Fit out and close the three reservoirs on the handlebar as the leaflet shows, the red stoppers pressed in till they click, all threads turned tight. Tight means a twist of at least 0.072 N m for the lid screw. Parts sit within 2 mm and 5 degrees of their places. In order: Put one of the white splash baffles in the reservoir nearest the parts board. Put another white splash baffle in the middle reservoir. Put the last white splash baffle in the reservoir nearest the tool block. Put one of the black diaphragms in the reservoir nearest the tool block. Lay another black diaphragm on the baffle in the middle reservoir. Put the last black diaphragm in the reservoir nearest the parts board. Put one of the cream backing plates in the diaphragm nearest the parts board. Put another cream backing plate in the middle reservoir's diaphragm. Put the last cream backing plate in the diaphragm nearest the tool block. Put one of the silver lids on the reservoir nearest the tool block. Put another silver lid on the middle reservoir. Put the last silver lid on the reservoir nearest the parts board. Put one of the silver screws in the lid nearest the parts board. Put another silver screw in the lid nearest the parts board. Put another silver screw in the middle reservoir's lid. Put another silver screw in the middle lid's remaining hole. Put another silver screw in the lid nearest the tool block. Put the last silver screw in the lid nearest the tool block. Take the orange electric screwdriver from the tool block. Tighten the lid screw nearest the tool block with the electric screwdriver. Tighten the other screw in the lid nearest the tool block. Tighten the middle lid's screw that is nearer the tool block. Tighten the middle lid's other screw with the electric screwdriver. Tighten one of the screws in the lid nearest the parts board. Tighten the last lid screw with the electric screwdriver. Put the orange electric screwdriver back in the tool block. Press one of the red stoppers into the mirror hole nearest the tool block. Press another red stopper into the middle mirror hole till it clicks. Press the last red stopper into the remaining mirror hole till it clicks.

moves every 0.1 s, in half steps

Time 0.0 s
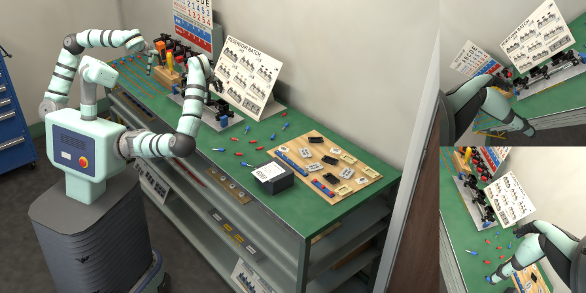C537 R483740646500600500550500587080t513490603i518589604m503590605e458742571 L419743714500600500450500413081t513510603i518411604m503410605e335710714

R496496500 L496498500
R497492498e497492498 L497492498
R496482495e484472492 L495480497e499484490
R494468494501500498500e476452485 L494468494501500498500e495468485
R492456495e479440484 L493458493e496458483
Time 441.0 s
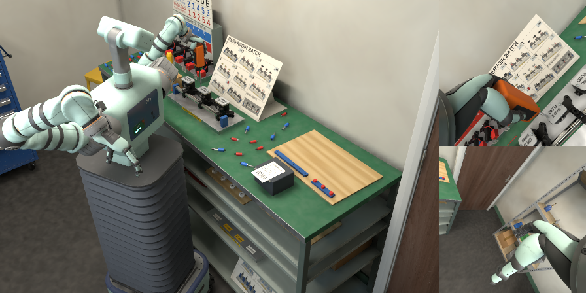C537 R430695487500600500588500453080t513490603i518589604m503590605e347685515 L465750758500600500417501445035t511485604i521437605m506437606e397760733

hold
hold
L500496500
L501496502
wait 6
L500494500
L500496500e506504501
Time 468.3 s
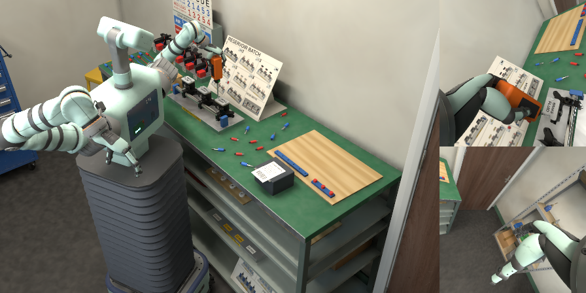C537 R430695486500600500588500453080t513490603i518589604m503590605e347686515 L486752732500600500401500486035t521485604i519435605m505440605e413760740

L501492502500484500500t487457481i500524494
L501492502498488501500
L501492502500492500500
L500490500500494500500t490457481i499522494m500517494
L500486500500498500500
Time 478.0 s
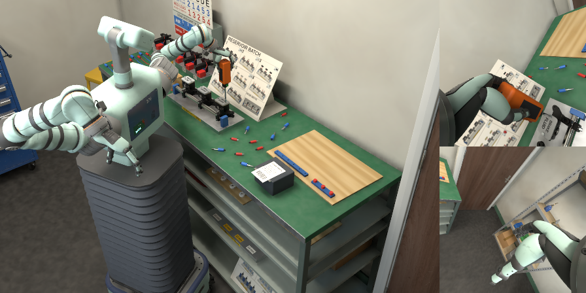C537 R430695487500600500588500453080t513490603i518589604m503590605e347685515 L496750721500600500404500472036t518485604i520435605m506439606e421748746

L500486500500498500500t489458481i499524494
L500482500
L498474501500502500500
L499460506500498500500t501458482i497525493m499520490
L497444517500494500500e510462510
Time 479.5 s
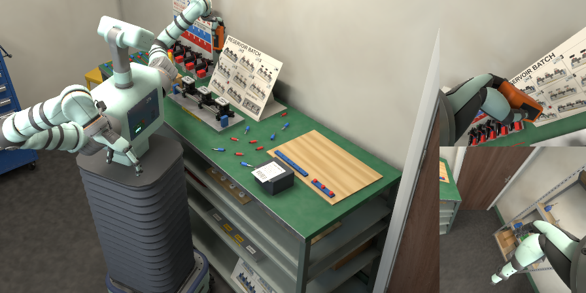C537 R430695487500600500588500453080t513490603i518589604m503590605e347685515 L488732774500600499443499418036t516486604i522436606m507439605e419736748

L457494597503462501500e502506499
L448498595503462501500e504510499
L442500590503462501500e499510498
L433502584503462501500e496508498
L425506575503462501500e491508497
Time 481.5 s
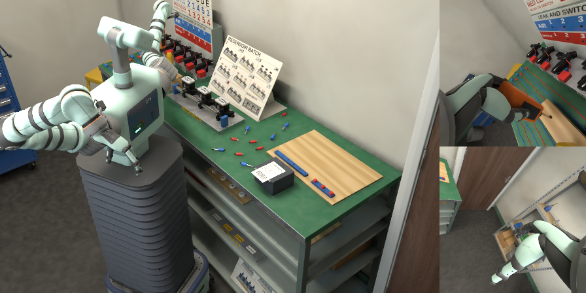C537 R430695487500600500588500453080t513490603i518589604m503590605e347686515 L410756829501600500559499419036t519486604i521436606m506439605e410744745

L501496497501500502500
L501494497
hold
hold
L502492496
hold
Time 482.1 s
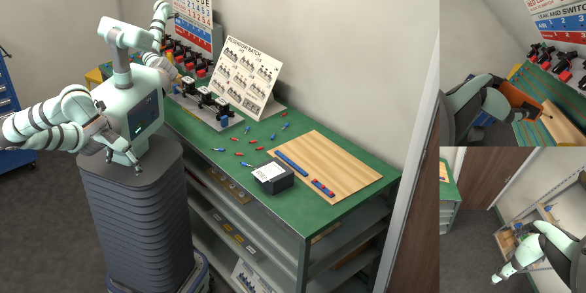C537 R430695487500600500588500453080t513490603i518589604m503590605e347686515 L410756829500600500559500419036t519486604i521436606m506439605e410744745

hold
hold
hold
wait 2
L501494494502506499500t501457481
L501496494502514499500
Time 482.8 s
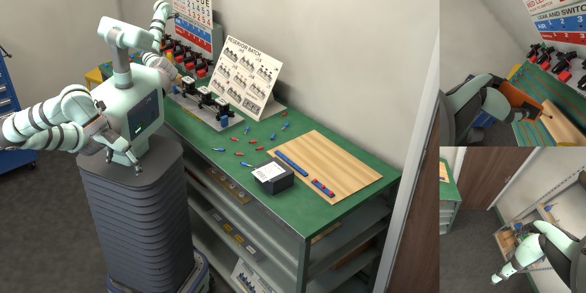C537 R430695487500600500588500453080t513490603i518589604m503590605e347686515 L410756829500600500557500418036t519486604i521436606m506439605e410745744

L502498496503522501500
L499498496503526501500
L501498494502522499500
L499498496502518499500
L501504497
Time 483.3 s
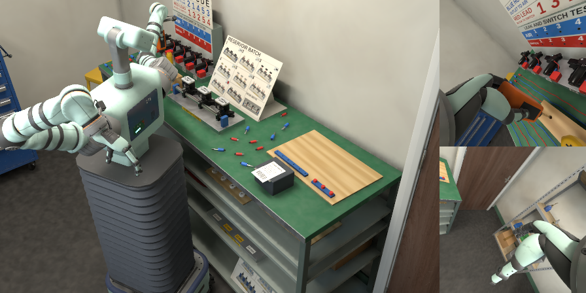C537 R430695487500600500588500453080t513490603i518589604m503590605e347686515 L410757828501600502540502408036t518486604i521436606m506439605e405748742

L501510497500504500500
L503514498
L503512498
L502504496
L501498497
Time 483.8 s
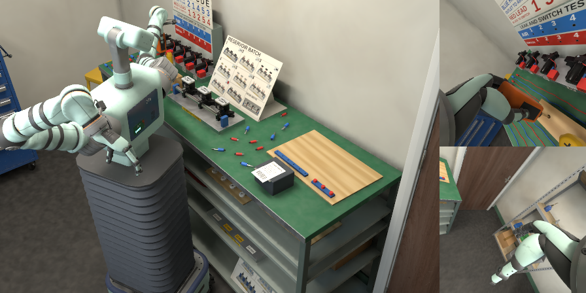C537 R430695487500600500588500453080t513490603i518589604m503590605e347686515 L410761828501600502538501407036t518486604i521436606m506439605e405750741

hold
hold
L502508496
L502524496
L501532497
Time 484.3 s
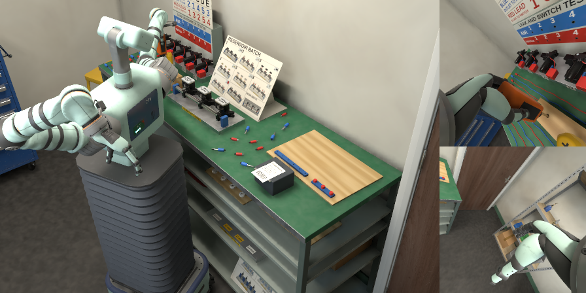C537 R430695487500600500588500453080t513490603i518589604m503590605e347686515 L410764828501600502538501408036t518486604i521436606m506439605e405752740

L502534499
L502532499
L501526497
L502516496
L502508496
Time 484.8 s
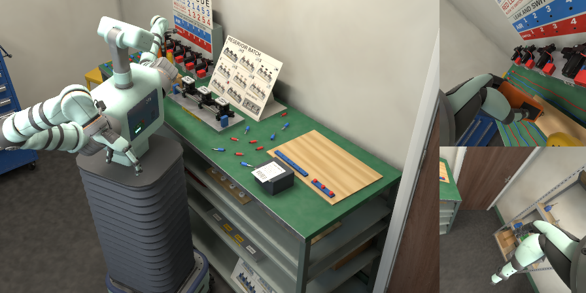C537 R430695487500600500588500453080t513490603i518589604m503590605e347686515 L410773829501600502538501408036t518486604i521436606m506439605e405756738

L501504497
L501500497
hold
hold
L501496497t501466489i497518495m499514495
Lt500488498i499506499m499505499
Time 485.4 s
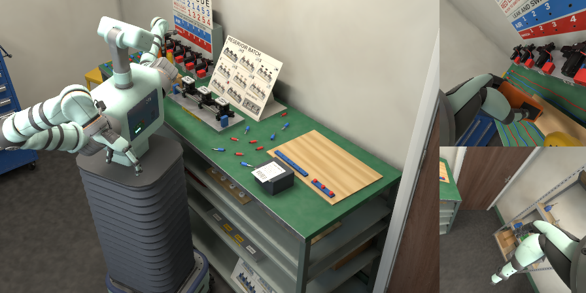C537 R430695487500600500588500453080t513490603i518589604m503590605e347686515 L410775828501600502538501408036t518486604i521436606m506439605e404757738

Lt500501500i500499500m500499500
Lt500501500i501499500
Lt500501500i501498500m501498500
Lt500501500i500498500m500498500
Lt499505499i500495500m500495500
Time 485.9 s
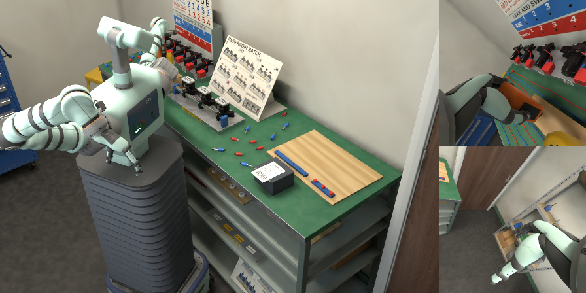C537 R430695487500600500588500453080t513490603i518589604m503590605e347686515 L410775828501600502538501408043t517489605i521432606m506436606e404757738

Lt497508499i499491500m499490500
Lt497510500i499488500m499487500
Lt497506500i499492499m499491499
Li499498499
Lt498500500i500502500
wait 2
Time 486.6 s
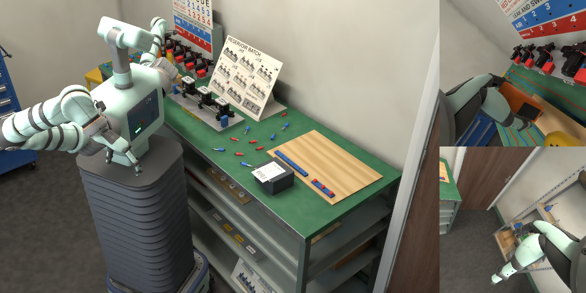C537 R430695487500600500588500453080t513490603i518589604m503590605e347686515 L410775828501600502538501408063t513499604i520423605m505423605e404757738

hold
hold
L503498501
hold
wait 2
L502478496
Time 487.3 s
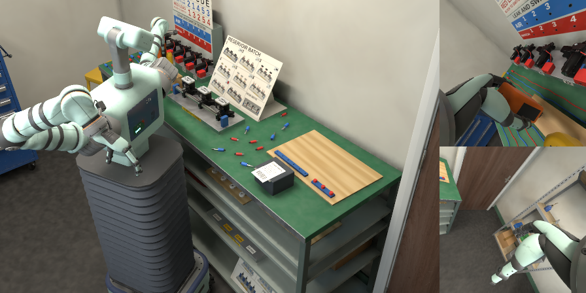C537 R430695487500600500588500453080t513490603i518589604m503590605e347686515 L410775829501600502538501408063t513499604i520423605m505423605e405757738

L502456496
L502440499
L502430499t500496500i500502500m500503500
L504428495500502500500t500491500i500508500m500509500
L510430491500506500500t500487500i500512500m500512500
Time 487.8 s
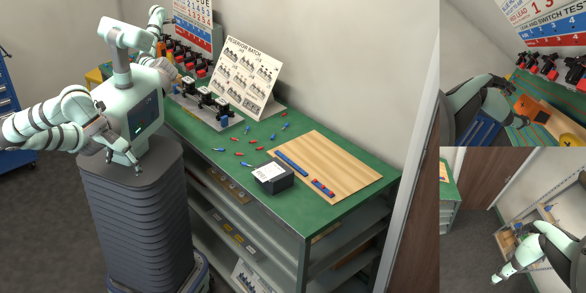C537 R430695487500600500588500453080t513490603i518589604m503590605e347686515 L410760828501600502537501407056t513495604i520426605m505426605e405749741

L528448474500516500500t500488500i500511500m500512500
L547464456500526500500t500489500i500512500m500512500
L561478444500534500500t500497500i500502500m500502500
L570486436498536501500t501483496i499509498m500508498
L573490429498538501500t500499500i500503500m500503500
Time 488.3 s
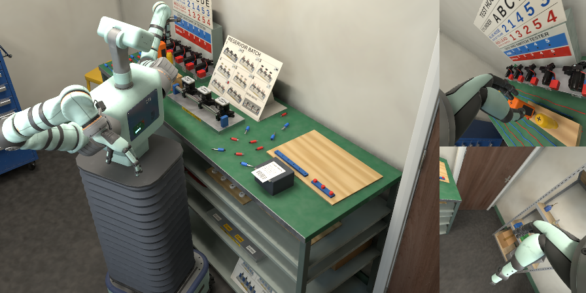C537 R430695487500600500588500453080t513490603i518589604m503590605e347686515 L425751814501600503510503401022t513476603i520442605m505442604e405754739

L574492428497538499500t500497500i500503500m500502500
L576496427497538499500t501485496i499509498m500508498e510528490
L579498425497538499500t500498500i500502500m500501500e506522491
R502498499 L578500423497538499500t499505501i500498500m500498501e499516491
L580502422497538499500e496508493
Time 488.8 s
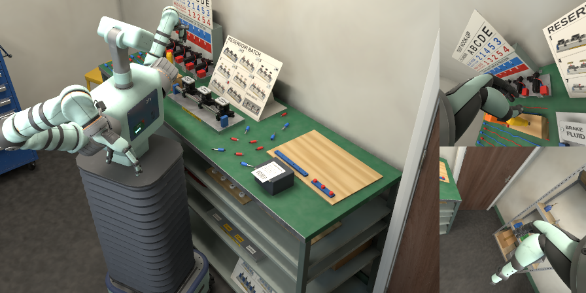C537 R430695487500600500588500453080t513490603i518589604m503590605e347686515 L446750794501600503475503403018t513475604i520445605m505444605e406762736

L579502420497536499500t500506501i500497501e492502496
L579502420496534501500e494498499
L577502421494534499500e502496503
L577502421496534498500e506494506
L578504418497534499500e510496508
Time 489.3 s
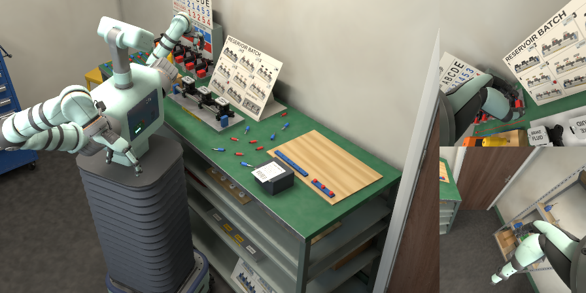C537 R430695487500600500588500453080t513490603i518589604m503590605e347686515 L467751773501600502445502416024t513478604i520443606m505442605e406762736

L577506417497532499500e518496509
L575506418497530499500e525496512
L575506418497530499500e532496515
L574508416497530499500e537496516
L574508416497528499500e543496517
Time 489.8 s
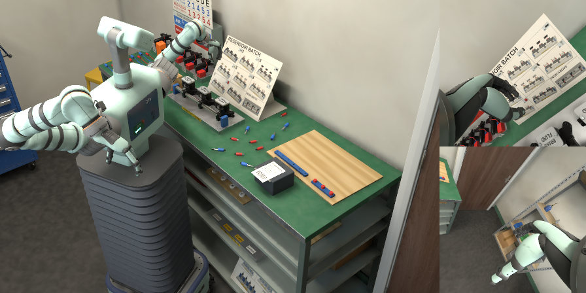C537 R430695487500600500588500453080t513490603i518589604m503590605e347686515 L486753750500600501424501435024t513479604i520443606m505442605e414760740

L573508415499526498500e552494516
L572508413499526498500e556494515
L570510414497526499500e562492513
L568512415497524499500e570490511
L567512414497522499500e575492507
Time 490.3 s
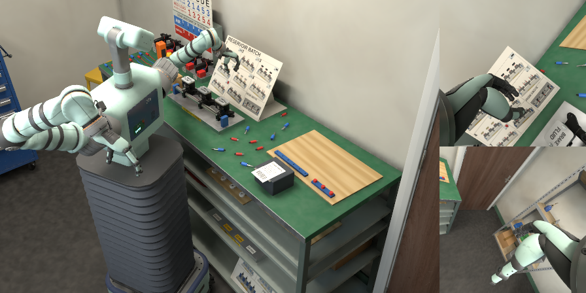C537 R430695487500600500588500453080t513490603i518589604m503590605e347685515 L505757727500600501411500454024t513479604i520443606m505442605e430756744

L568512411497522499500e578490505
L566512412499522498500e579490499
L563514411499522498500e580492494
L563516411496520498500e580486489
L563518411496518498500e583486483
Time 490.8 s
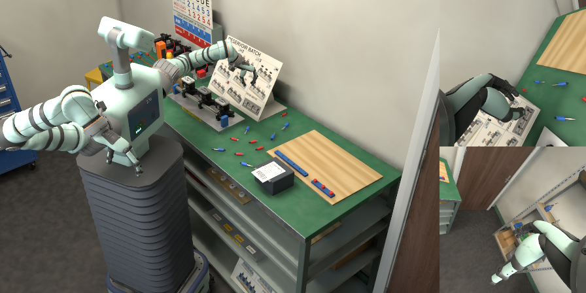C537 R430695487500600500588500453080t513490603i518589604m503590605e347686515 L523762703500600500404500471024t513479604i520443606m505442605e452752744

L560518411499518498500e585486476
L559518409499516498500e585484472
L559518409499516498500e582482468
L558520410496514498500e580488461
L557522409496514498500e577500453
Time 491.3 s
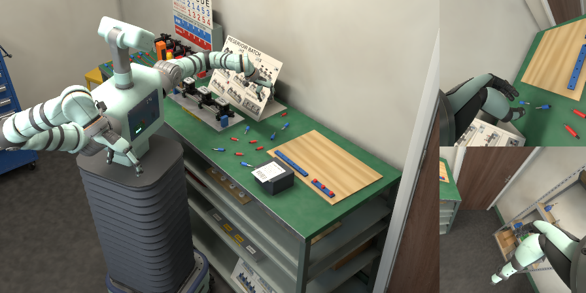C537 R430695486500600500588500453080t513490603i518589604m503590605e347686515 L540768679499600501401500485024t513479604i520443606m505442605e475746736

L557522409496514498500e575518442
L555524410496512498500e569534431
L554526408498510497500e564544423
L553526406499510498500e559546416
L551528408499510498500
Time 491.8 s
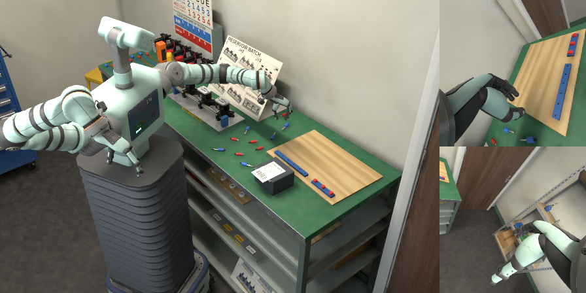C537 R430695486500600500588500453080t513490603i518589604m503590605e347686515 L555776654499600501400499495024t513479604i520443606m505442605e495754717

L551530408498508497500
L549530409498508497500
L547532408
L548534410499506498500
L548536410
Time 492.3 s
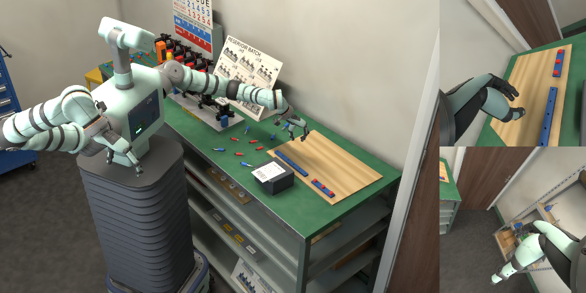C537 R430695486500600500588500453080t513490603i518589604m503590605e347686515 L569785630499600501400499501024t513479604i520443606m505442605e505760692

L548538410498504497500
L546542411
L544546415
L539550423
L533552432
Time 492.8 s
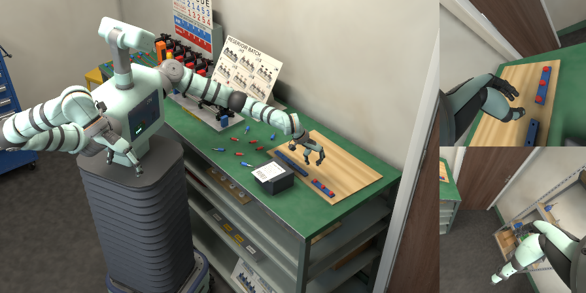C537 R430695486500600500588500453080t513490603i518589604m503590605e347686515 L581799607499600501400499502024t513479604i520443606m505442605e509759666

L522546454
L510534476
L504518492
hold
hold
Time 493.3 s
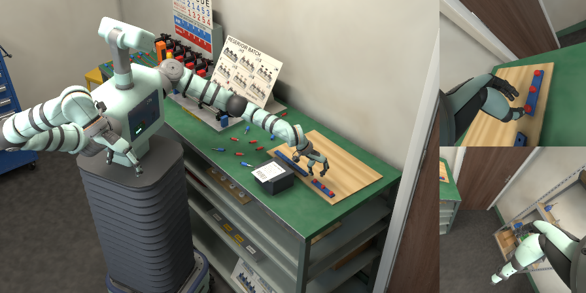C537 R430695486500600500588500453080t513490603i518589604m503590605e347686515 L584805602500600500400500502024t513479604i520443606m505442605e508758656

L498498501500498500500
L498498501
hold
hold
hold
L496496505
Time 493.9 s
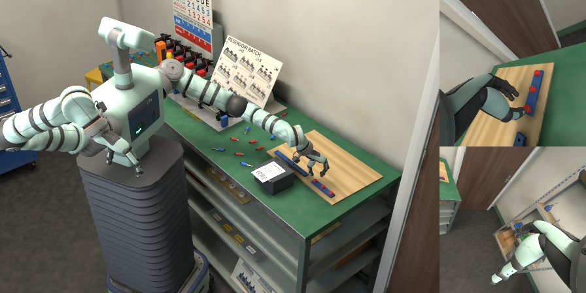C537 R430695486500600500588500453080t513490603i518589604m503590605e347686515 L584806601500600501400500501024t513479604i520443606m505442605e508758655

L494498506
L496498505
hold
hold
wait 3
L498514504499502498500
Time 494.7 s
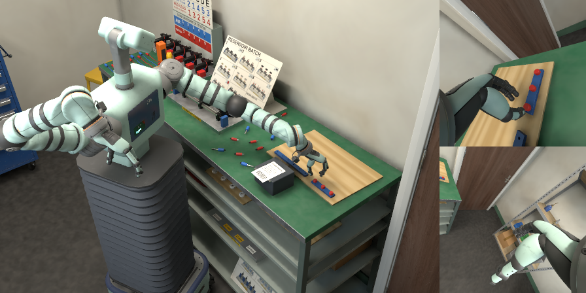C537 R430695486500600500588500453080t513490603i518589604m503590605e347686515 L583806602500600501400500501024t513479604i520443606m505442605e508758656

L497530502
L497532502
L497524502
L498514501
L499506503
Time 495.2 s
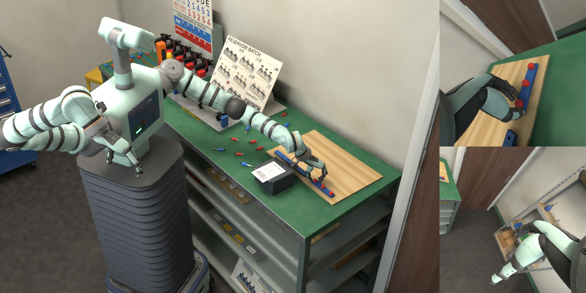C537 R430695486500600500588500453080t513490603i518589604m503590605e347686515 L583813602500600500400500502024t513479604i520443606m505442605e506761655

hold
L498498504
Lt500498500i500504499m500502500
Lt500496500i500506499m500505500
Lt500496500i500506500
Lt500496500i500504500m500505500
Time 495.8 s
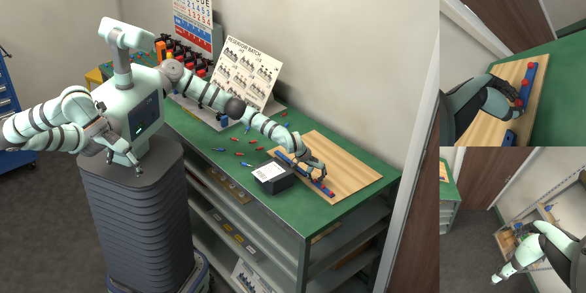C537 R430695486500600500588500453080t513490603i518589604m503590605e347686515 L583814602501600500400501502016t513476604i520447605m505446605e506761655

Lt500497500i500504500m500505500
Lt500497500i500505500m500505500
Lt500501500i501500500m500505500
Lt499500500i500501500m500501500
Lt500498499
